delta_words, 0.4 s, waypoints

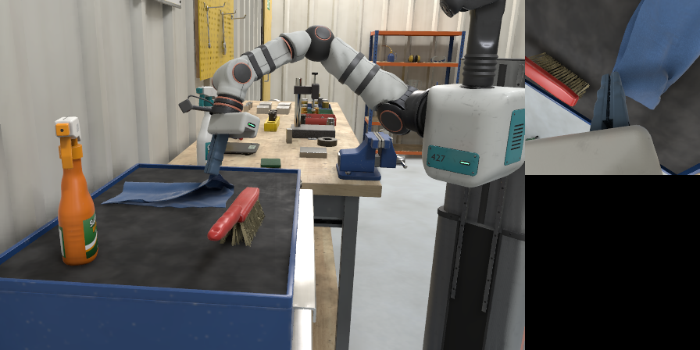R -104 247 946, -23 91 -35, -61 15 78, 1. Camera 1286, 0 26 96, 100 -1 0

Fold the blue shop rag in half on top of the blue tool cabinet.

R right 10 down 37 near 13 tipnear 1 ccw 2 tipright 1 close 1
